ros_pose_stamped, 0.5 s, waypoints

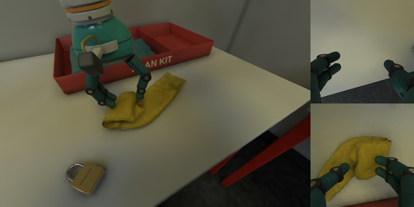R 373 -136 860, -6 -11 -99, 53 84 -12, 45, tips 0 -32 146, 12 30 147, -12 31 147. L 425 219 987, 15 -10 -98, -52 -85 1, 78, tips 0 48 146, 12 -47 147, -12 -47 147. Base. Head -40 45. Camera 170 -52 1046, 54 -46 -71, -64 -77 0
right_pose: {position: {x: 0.3729, y: -0.1358, z: 0.8598}, orientation: {x: -0.278, y: -0.959, z: 0.059, w: 0.012}}
right_gripper: {position: 0.0453}
right_thumb: {thumb_x: 0.0000, thumb_y: -0.0318, thumb_z: 0.1457}
right_index: {index_x: 0.0115, index_y: 0.0304, index_z: 0.1466}
right_middle: {middle_x: -0.0115, middle_y: 0.0308, middle_z: 0.1469}
left_pose: {position: {x: 0.4247, y: 0.2191, z: 0.9872}, orientation: {x: 0.958, y: -0.271, z: 0.084, w: 0.028}}
left_gripper: {position: 0.0781}
left_thumb: {thumb_x: 0.0000, thumb_y: 0.0482, thumb_z: 0.1456}
left_index: {index_x: 0.0115, index_y: -0.0473, index_z: 0.1469}
left_middle: {middle_x: -0.0115, middle_y: -0.0468, middle_z: 0.1466}
base: {forward: 0.0000, left: 0.0000, turn_left: 0.000}
head: {pan: -0.699, tilt: 0.786}

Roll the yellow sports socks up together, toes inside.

right_pose: {position: {x: 0.3883, y: -0.1142, z: 0.8536}, orientation: {x: -0.281, y: -0.956, z: 0.083, w: 0.020}}
right_gripper: {position: 0.0554}
right_thumb: {thumb_x: 0.0000, thumb_y: -0.0365, thumb_z: 0.1456}
right_index: {index_x: 0.0115, index_y: 0.0352, index_z: 0.1466}
right_middle: {middle_x: -0.0115, middle_y: 0.0350, middle_z: 0.1469}
left_pose: {position: {x: 0.4247, y: 0.2190, z: 0.9872}, orientation: {x: 0.958, y: -0.271, z: 0.085, w: 0.029}}
left_gripper: {position: 0.0784}
left_thumb: {thumb_x: 0.0000, thumb_y: 0.0477, thumb_z: 0.1456}
left_index: {index_x: 0.0115, index_y: -0.0470, index_z: 0.1469}
left_middle: {middle_x: -0.0115, middle_y: -0.0467, middle_z: 0.1466}
base: {forward: -0.0002, left: -0.0001, turn_left: 0.000}
